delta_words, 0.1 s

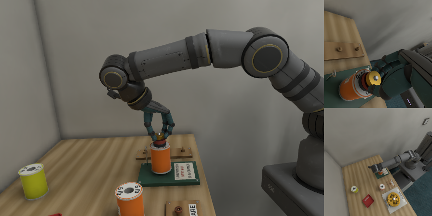R -23 240 579, 0 100 0, 85 -1 52, 20, tips 8 23 104, 21 56 105, 5 56 105. Base. Camera 366, -2 27 96, 100 6 0

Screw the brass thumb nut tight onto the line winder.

R left 1 up 1 away 1 ccw 6 open 1t500499500i500501500m500501500 B500500500
